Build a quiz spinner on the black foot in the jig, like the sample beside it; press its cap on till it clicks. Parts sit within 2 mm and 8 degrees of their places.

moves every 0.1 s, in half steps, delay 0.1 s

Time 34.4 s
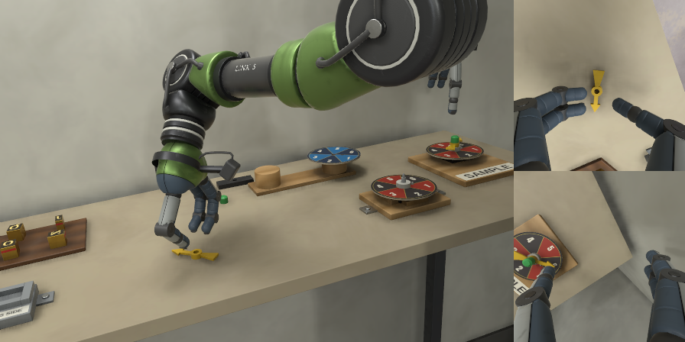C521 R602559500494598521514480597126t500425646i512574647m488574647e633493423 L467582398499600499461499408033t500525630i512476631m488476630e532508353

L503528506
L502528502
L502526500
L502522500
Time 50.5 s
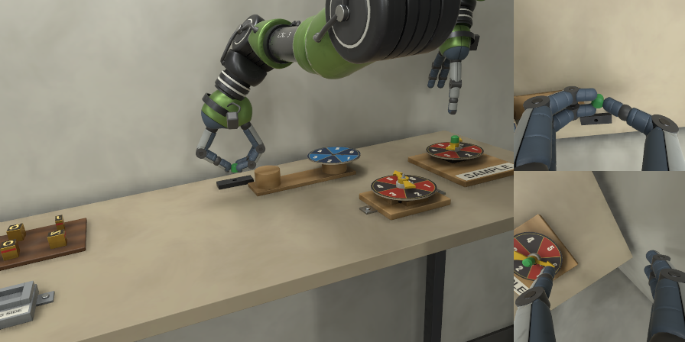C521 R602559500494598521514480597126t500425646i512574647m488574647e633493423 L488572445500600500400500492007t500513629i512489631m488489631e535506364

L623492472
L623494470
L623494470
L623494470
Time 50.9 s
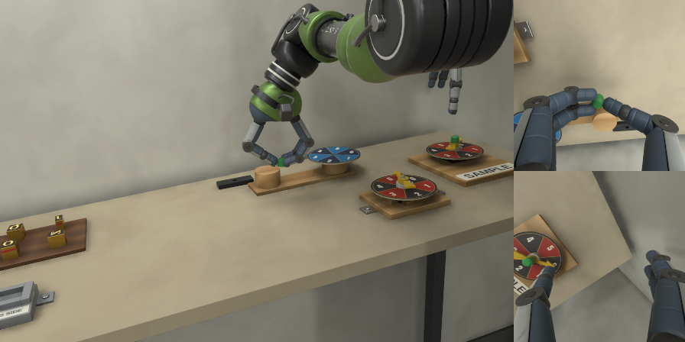C521 R602559500494598521514480597126t500425646i512574647m488574647e633493423 L510571440500600500400500492007t500513629i512489631m488489631e541508355

L623492472
L623492472
L621492472
L621494470
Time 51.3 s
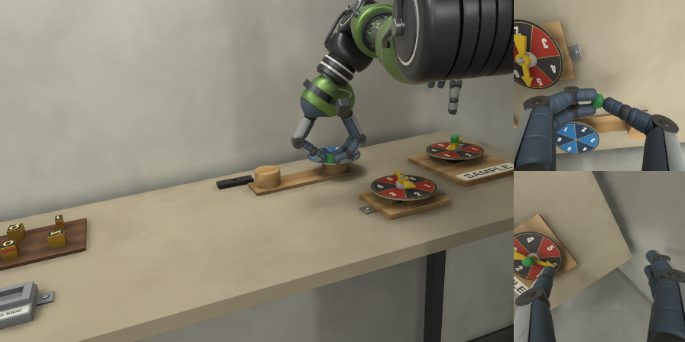C521 R602559500494598521514480597126t500425646i512574647m488574647e633493423 L529570436500600500400500492007t500513629i512489631m488489631e543509351

L617494473
L607496475
L582508482
L555518487
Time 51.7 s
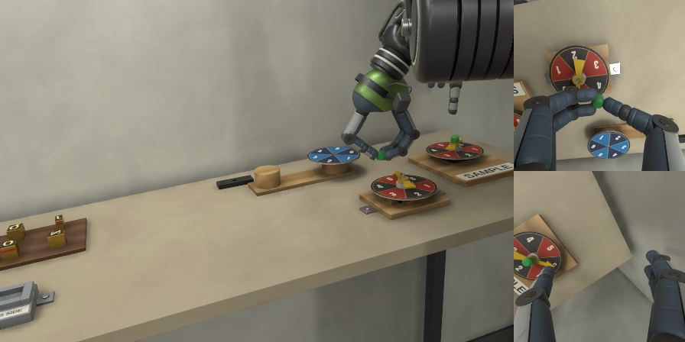C521 R602559500494598521514480597126t500425646i512574647m488574647e633493423 L551569431500600500400500492007t500513629i512489631m488489631e545509349

L527524493
L511520496
L504516497
L502510500
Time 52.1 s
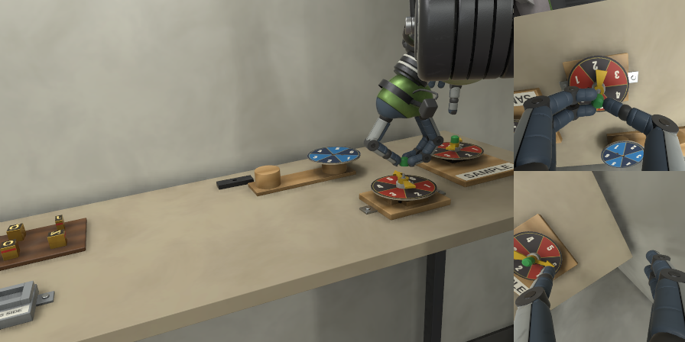C521 R602559500494598521514480597126t500425646i512574647m488574647e633493423 L556572430500600500400500492007t500513629i512489631m488489631e545509350

hold
L500502498
hold
hold
hold
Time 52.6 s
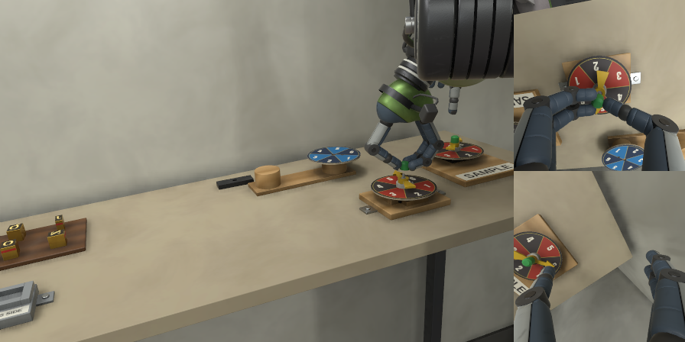C521 R602559500494598521514480597126t500425646i512574647m488574647e633493423 L556574430500600500400500492007t500513629i512489631m488489631e545509350

hold
L498500498
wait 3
L500500498502500498500
L498500498503500495500
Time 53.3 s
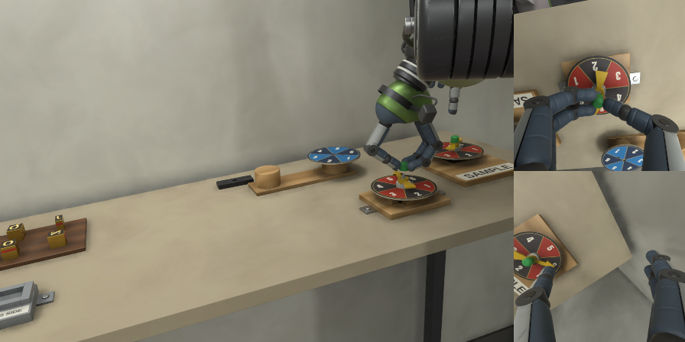C521 R602559500494598521514480597126t500425646i512574647m488574647e633493423 L556574430501600500400501492007t500513629i512489631m488489631e545509350

L498502498503500493500t500498499i500503498m500503498
L498502498
L498504498502500498500
L500504498
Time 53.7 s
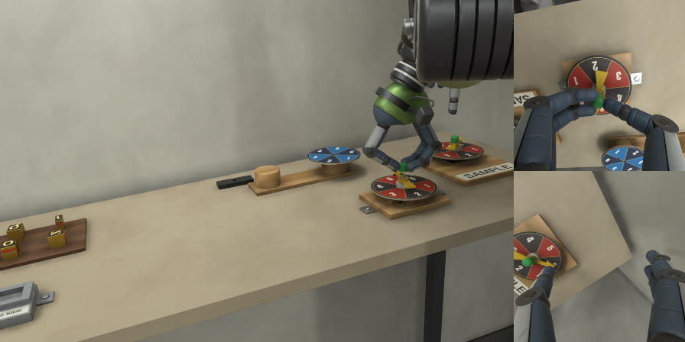C521 R602559500494598521514480597126t500425646i512574647m488574647e633493423 L556574430504600501400504492007t500513629i512489630m488489630e545509349

hold
hold
L500500498
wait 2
L502502498500500502500
L502504498501500506500
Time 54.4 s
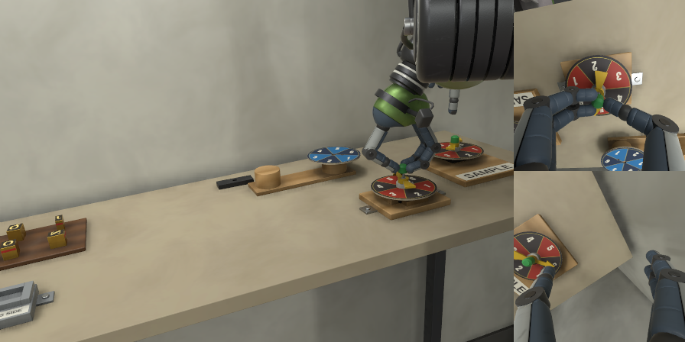C521 R602559500494598521514480597126t500425646i512574647m488574647e633493423 L556575430504600502400504492007t500513629i512489630m488490630e545509349

L502506498
L502508498501500504500
L502508498
L500506498
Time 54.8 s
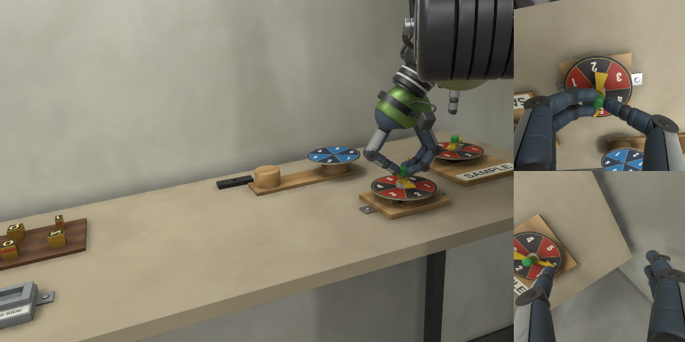C521 R602559500494598521514480597126t500425646i512574647m488574647e633493423 L556576430501600502400501492007t500513629i512489630m488490630e545509349

hold
hold
hold
Lt500499500i500501500m500501500
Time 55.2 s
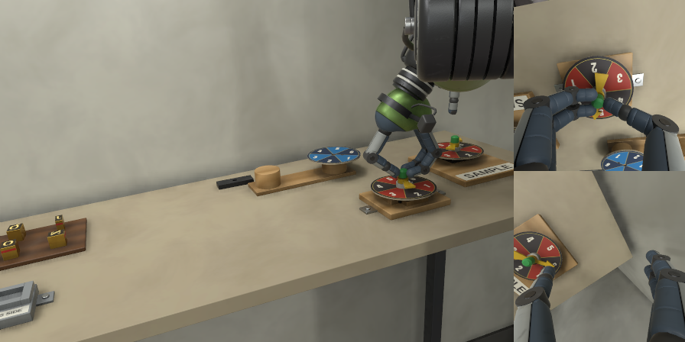C521 R602559500494598521514480597126t500425646i512574647m488574647e633493423 L556577430501600502400501492007t500513629i512489630m488490630e545509349

Lt500501500i500501500m500501500
Lt500502500i500498500m500498500
Lt500503500i500497500m500497500
Lt500504500i500496500m500496500
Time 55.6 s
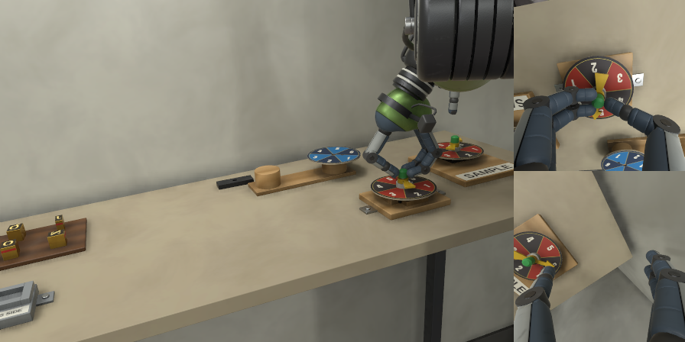C521 R602559500494598521514480597126t500425646i512574647m488574647e633493423 L556577430501600502400501492010t500515629i512488630m488489631e545509349

Lt500505500i500494500m500493500
hold
Li500496500
hold
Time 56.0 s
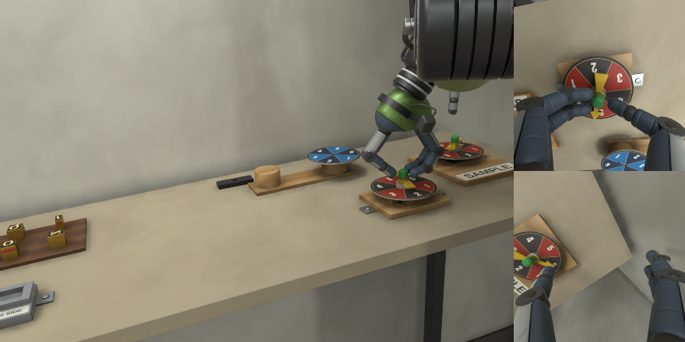C521 R602559500494598521514480597126t500425646i512574647m488574647e633493423 L556577430501600502400501492020t500520629i512482630m488482631e545509349

hold
L502494498
L502486498
L502478498498500500500
L504474497496500501500
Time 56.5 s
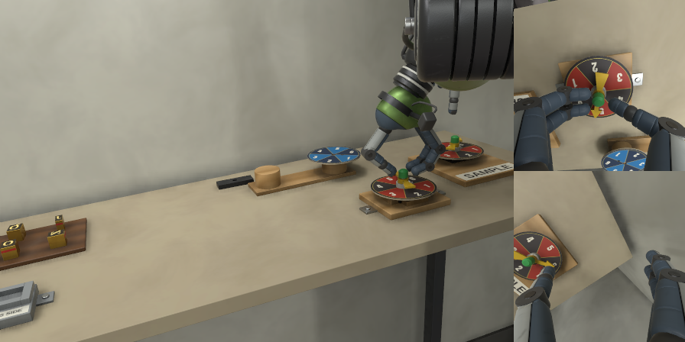C521 R602559500494598521514480597126t500425646i512574647m488574647e633493423 L556576430501600502400501492022t500520629i512481631m488481631e545509349

L504476499
hold
hold
hold
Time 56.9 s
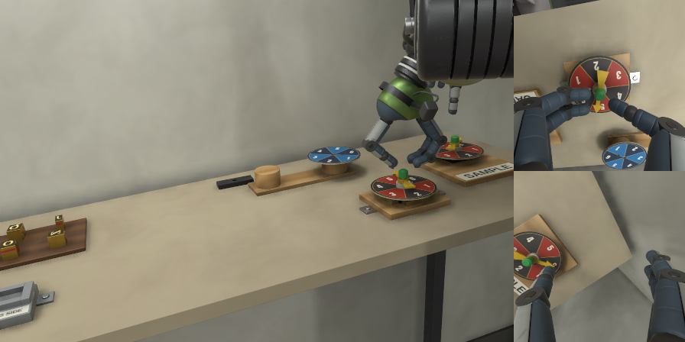C521 R602559500494598521514480597126t500425646i512574647m488574647e633493423 L557572430500600500400500492022t500520629i512481631m488481631e545509350

hold
Lt500495500i500505500m500505500
hold
Lt500495500i500505500m500505500
Lt500495500i500505500m500505500
Lt500495500i500505500m500505500
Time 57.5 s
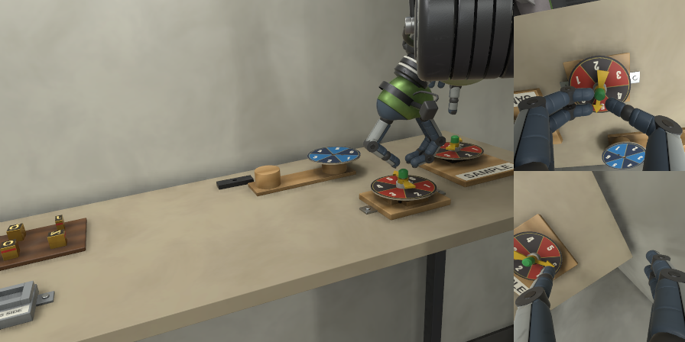C521 R602559500494598521514480597126t500425646i512574647m488574647e633493423 L557572430500600500400501492013t500516629i512485631m488485631e545509350

Lt500495500i500505500m500505500
Lt500495500i500505500m500505500
Lt500495500i500505500m500505500
Lt500495500i500505500m500505500
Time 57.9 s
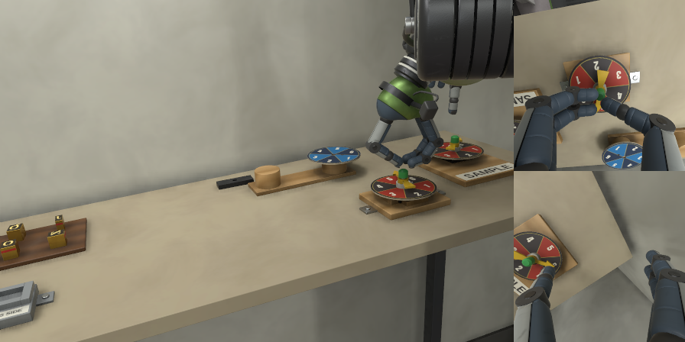C521 R602559500494598521514480597126t500425646i512574647m488574647e633493423 L557572430500600500400501492002t500510629i512491631m488491631e545509350

Lt500498499i500502499m500502499
L500502498t500492494i500506496m500506496
L500510498t500486489i500511493m500511493
L500516498t500483487i500514492m500514492
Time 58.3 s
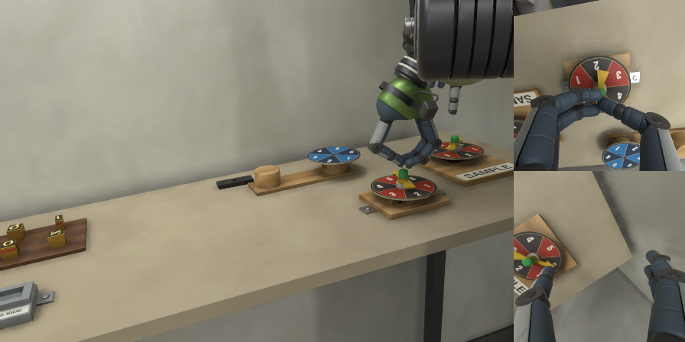C521 R602559500494598521514480597126t500425646i512574647m488574647e633493423 L557573430500600500400500492000t500505628i512495630m488495630e545509350

L500518498t500489492i500509495m500510495
L500518498t500495498i500505498m500505498
L500516498t500501502i500500501m500500501
L499520496t500504503i500498502m500498502
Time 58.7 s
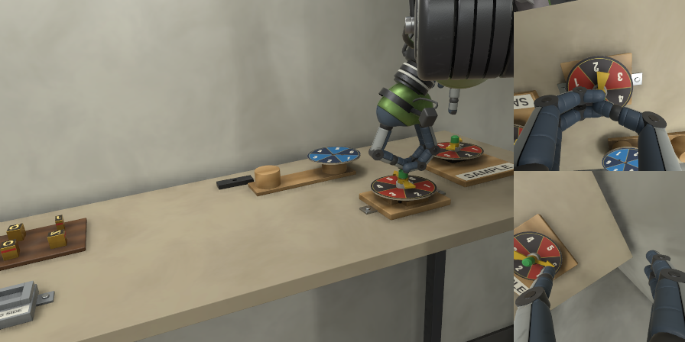C521 R602559500494598521514480597126t500425646i512574647m488574647e633493423 L556575430500600500400500492000t500500625i512498628m488498628e546509350

L499524496t500499500i500502499m500503499
L497530496t500492495i500508496m500509495
L497534496498500500500t500489492i500511494m500511493
L497534496t500489493m500511494
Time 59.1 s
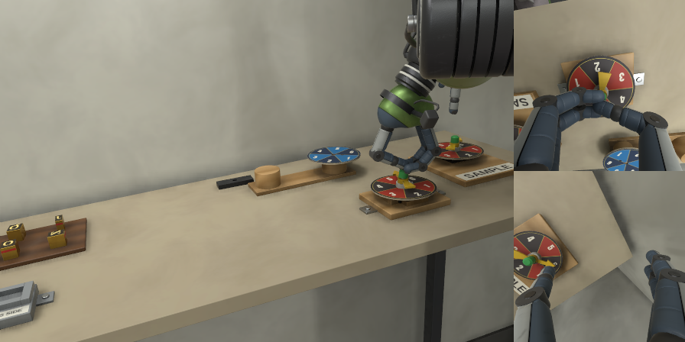C521 R602558500494598521514480597126t500425646i512574647m488574647e633493423 L557576430501600501400501492000t500500623i512498627m488498627e546509351

L497532494t500490495i500510497m500510496
L495530495t500491497
Li500509499
L495526495
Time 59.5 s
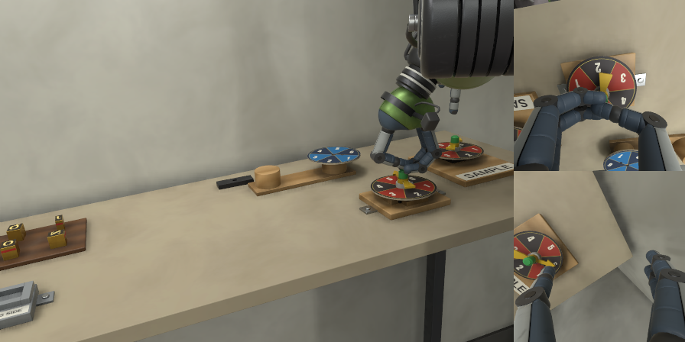C521 R602558500494598521514480597126t500425646i512574647m488574647e633493424 L557577430500600501400501492000t500499621i512499624m488499625e546509351

L495518495
L495510495
L495502495t500491496
L495494495i500509497
L495484497t500494497i500507498m500507497
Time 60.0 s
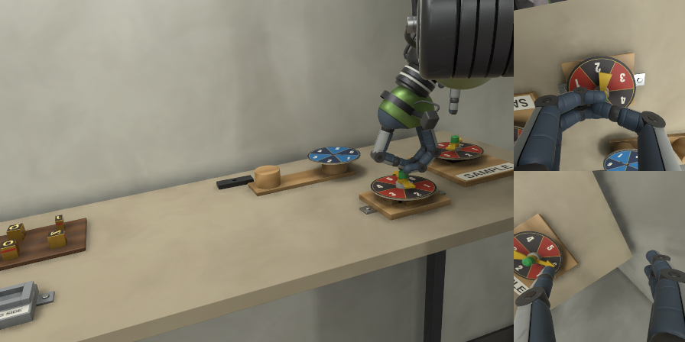C521 R602559500494598521514480597126t500425646i512574647m488574647e633493424 L557576430501600500400501492000t500498623i512499626m488499627e546509351

L497480496t500499500i500503499m500503499
L499478496t500502502i500501501m500500501
L501484496t500502503i500500501
Lt500500501i500502499m500502499
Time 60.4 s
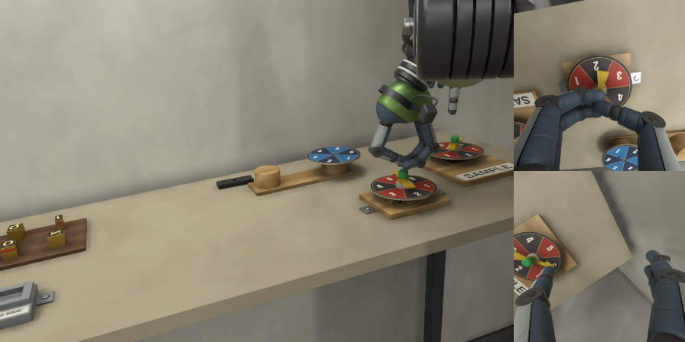C521 R602559500494598521514480597126t500425646i512574647m488574647e633493423 L556573430500600500400500492000t500500625i512498629m488499629e545509350

Lt500502502i500500499m500500499
Lt500504503i500498501m500498501
Li500499501
Lt500501501i500501499m500501499
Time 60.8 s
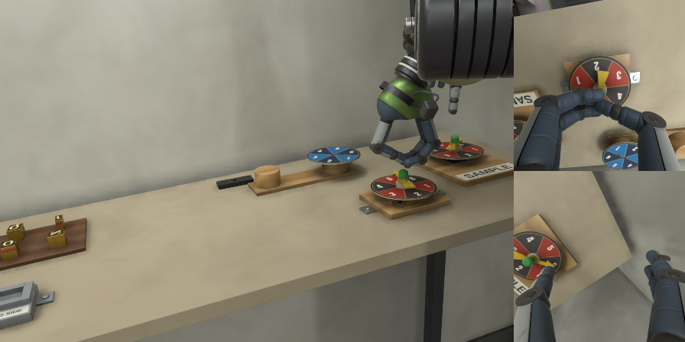C521 R602559500494598521514480597126t500425646i512574647m488574647e633493423 L557572430500600500400500492000t500501627i512497630m488497631e545509350

Lt500503502i500499500m500499500
Lt500504502
Lt500506502i500497501m500497501
Lt500512502i500491501m500491501
Lt500517502i500485501m500485500
Lt500516502i500484501m500486500
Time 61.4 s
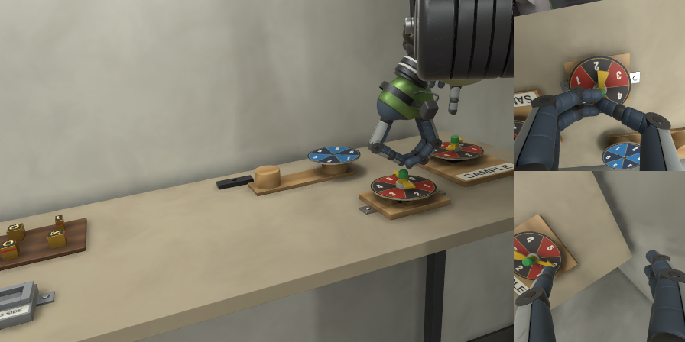C521 R602559500494598521514480597126t500425646i512574647m488574647e633493423 L557572430500600500400500492000t500508628i512493631m488493631e545509350

Li500489500m500489500
L500498498i500495500
hold
Lm500499500
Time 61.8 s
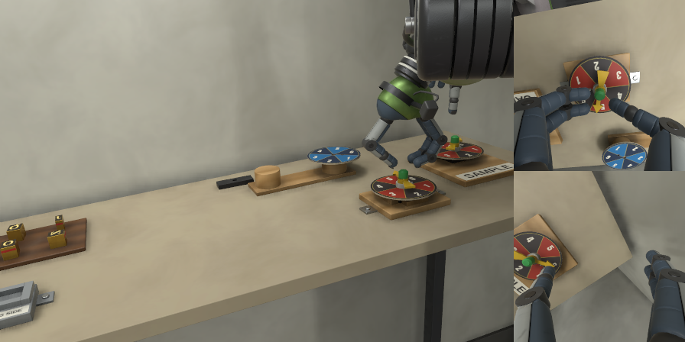C521 R602559500494598521514480597126t500425646i512574647m488574647e633493423 L557572430500600500400500492024t500521630i512480631m488480631e545509350

L498504498t500499500m500501500
L497512496
L495518497
L497518496
L498516498
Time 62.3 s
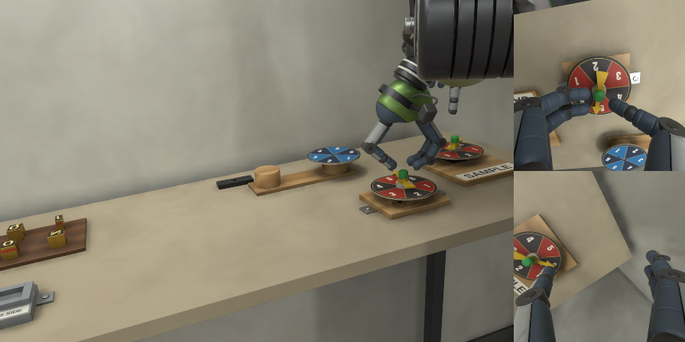C521 R602559500494598521514480597126t500425646i512574647m488574647e633493423 L556575430500600500400500492023t500520630i512480631m488481631e545509350

L500516498
L500512498
hold
L500502498
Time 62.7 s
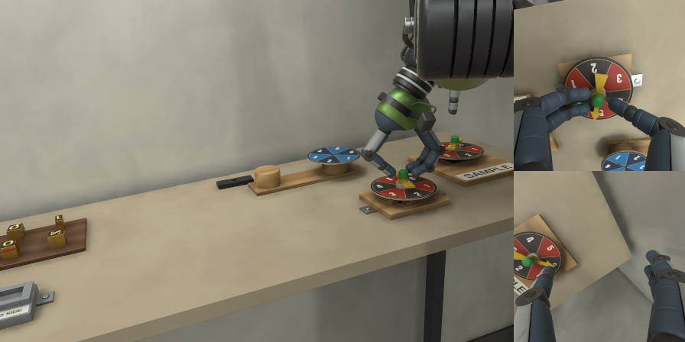C521 R602559500494598521514480597126t500425646i512574647m488574647e633493423 L556577430500600500400500492023t500520630i512480631m488481631e546509350

hold
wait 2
Lt500495500i500506500m500505500
hold
Lt500495500m500505500
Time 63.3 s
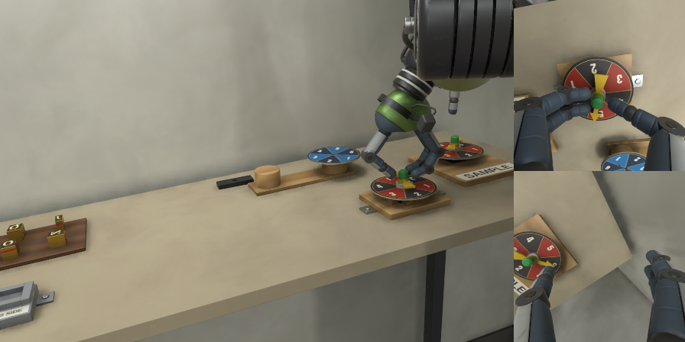C521 R602559500494598521514480597126t500425646i512574647m488574647e633493423 L556578430500600500400500492019t500518630i512482631m488483631e545509350

Lt500495500i500506500m500505500
Lt500495500i500506500m500505500
Lt500495500i500506500m500505500
Lt500499499i500501499m500501499
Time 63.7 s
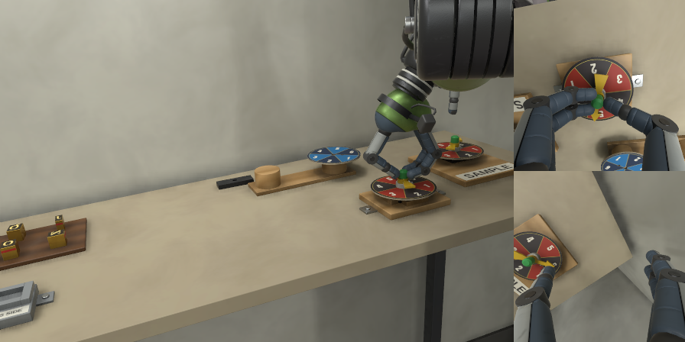C521 R602559500494598521514480597126t500425646i512574647m488574647e633493423 L556577430500600500400500492007t500513630i512489632m488488632e546509350

Lt500498498i500502498m500502498
Lt500496497m500503498
hold
Lm500504498
L500496498
L500494498
hold
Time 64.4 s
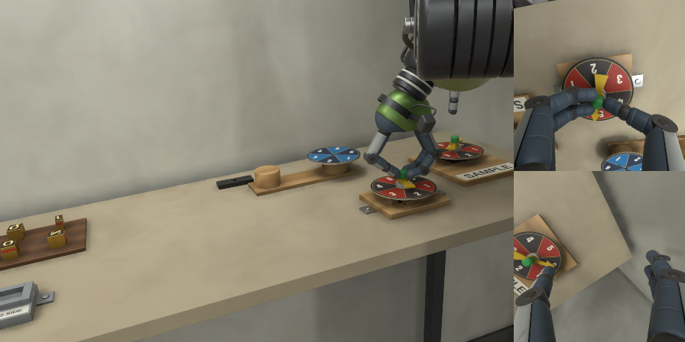C521 R602559500494598521514480597126t500425646i512574647m488574647e633493423 L556577430500600500400500492007t500512629i512489631m488487631e545509350

L500494498
hold
hold
hold
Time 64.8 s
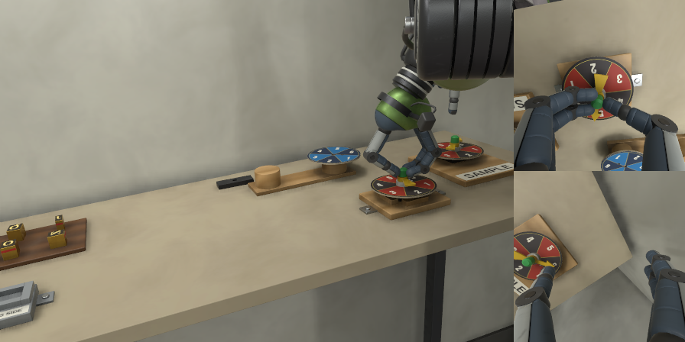C521 R602559500494598521514480597126t500425646i512574647m488574647e633493423 L556577430500600500400500492007t500512629i512489631m488487631e545509350

L502502498
L502506498
hold
hold
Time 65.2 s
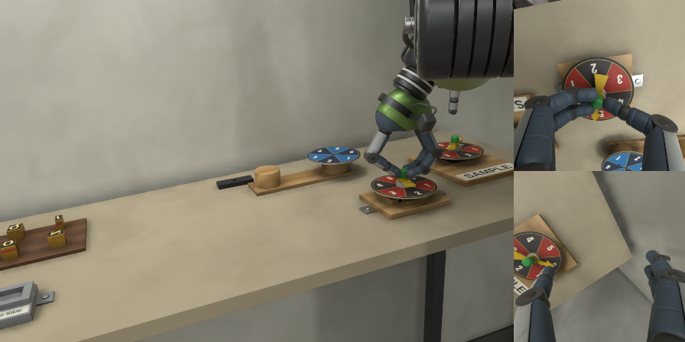C521 R602559500494598521514480597126t500425646i512574647m488574647e633493423 L556577430500600500400500492007t500512629i512489631m488487631e546509350

hold
Lt500498499m500503499
Lt500499500i500501500m500501500
Lt500501500i500499500m500499500
Lt500502500i500498500m500498500
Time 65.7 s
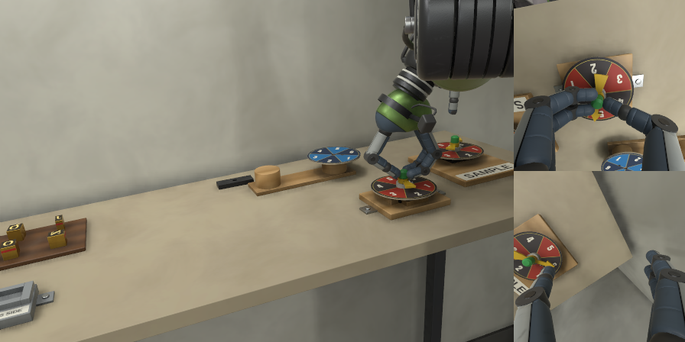C521 R602559500494598521514480597126t500425646i512574647m488574647e633493423 L556578430500600500400500492008t500513630i512489631m488487631e546509350

Lt500504500i500496500m500496500
Lt500504500i500495500m500495500
Lt500512500i500487500m500488500
Lt500510500m500491500
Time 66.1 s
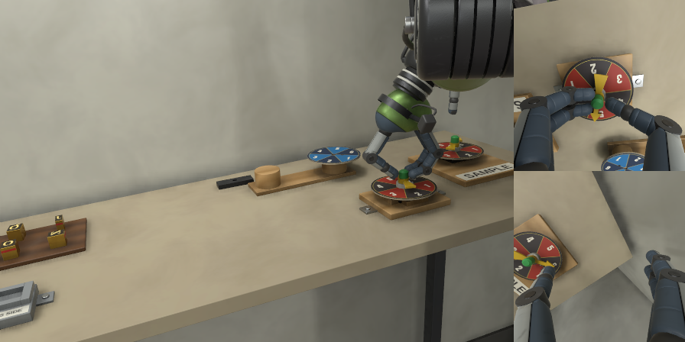C521 R602559500494598521514480597126t500425646i512574647m488574647e633493423 L556578430500600500400500492016t500517630i512485631m488483631e546509350

Li500492500
hold
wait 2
L500496498
L500484498
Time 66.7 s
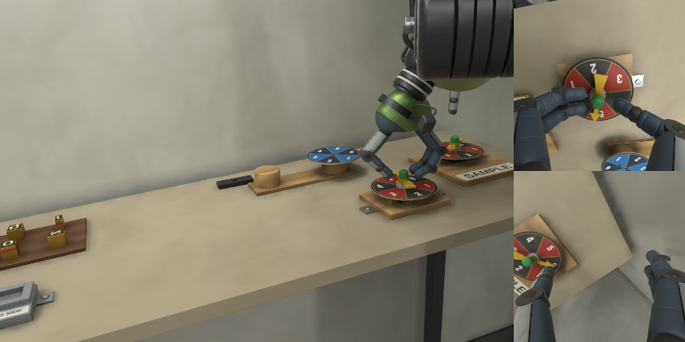C521 R602559500494598521514480597126t500425646i512574647m488574647e633493423 L556578430500600500400500492034t500526630i512475631m488475631e546509350

L500466498
L499438496
L498418492
L494404481504502499500
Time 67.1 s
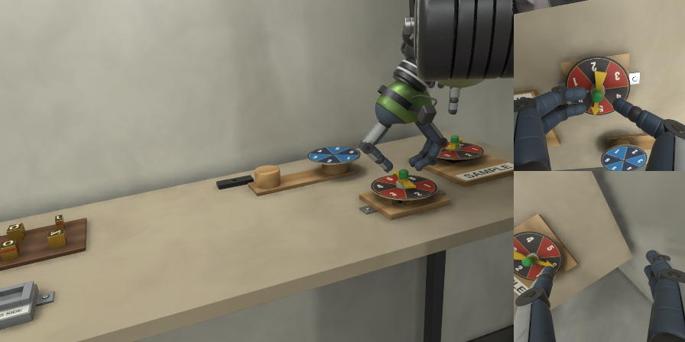C521 R602559500494598521514480597126t500425646i512574647m488574647e633493423 L556570430500600500400500492034t500526630i512475631m488475631e545509349

L490400469506506499500
L487412464510508500500
L488428470510510500500
L492456479508508500500
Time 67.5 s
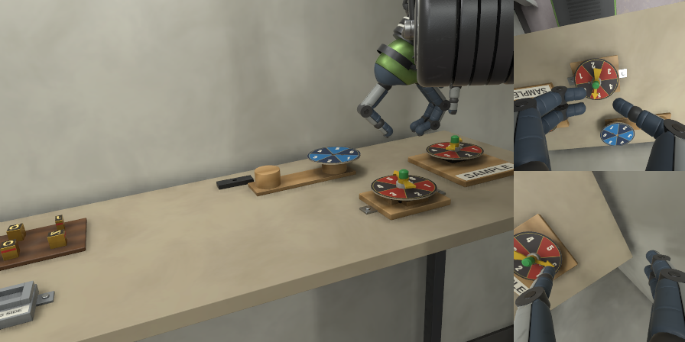C521 R602559500494598521514480597126t500425646i512574647m488574647e633493423 L555556426501600504400501495034t500526630i512475631m488475631e543509344

hold
hold
hold
hold
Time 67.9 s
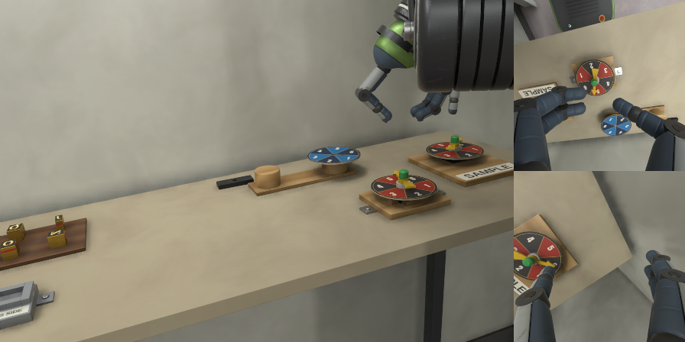C521 R602559500494598521514480597126t500425646i512574647m488574647e633493423 L553550424501600507400501499034t500526630i512475631m488475631e542509340

hold
hold
hold
hold
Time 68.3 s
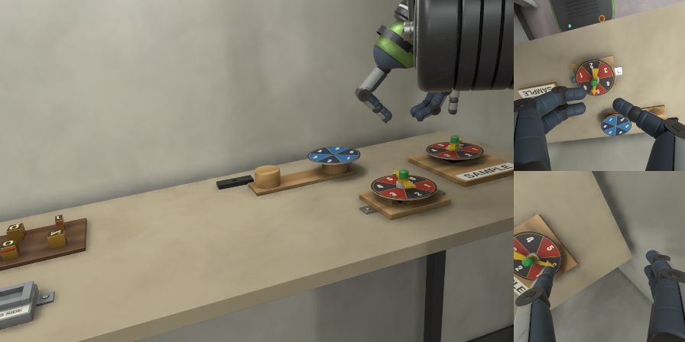C521 R602559500494598521514480597126t500425646i512574647m488574647e633493423 L554550424501600507400501498034t500526630i512475631m488475631e542509340

hold
hold
hold
hold
